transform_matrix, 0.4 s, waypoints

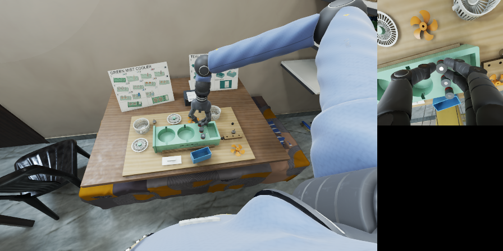R 679 -274 922, 0 0 -100, -48 -88 0, 16, tips 0 -20 176, 15 17 177, -15 20 177. Base. Head -18 50. Camera 130 -30 1593, 61 -19 -77, -30 -95 0
matrix: 0.877 -0.480 -0.001 0.679 -0.480 -0.877 0.001 -0.274 -0.001 -0.001 -1.000 0.922; gripper: 0.016; thumb: 0.000 -0.020 0.176; index: 0.015 0.017 0.177; middle: -0.015 0.020 0.177
base: 0.000 0.000 0.000
head: -0.307 0.867

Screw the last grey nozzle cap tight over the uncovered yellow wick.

matrix: 0.268 -0.963 -0.002 0.679 -0.963 -0.268 0.004 -0.276 -0.004 0.000 -1.000 0.920; gripper: 0.001; thumb: 0.000 -0.011 0.172; index: 0.015 0.010 0.175; middle: -0.015 0.013 0.175
head: -0.309 0.867
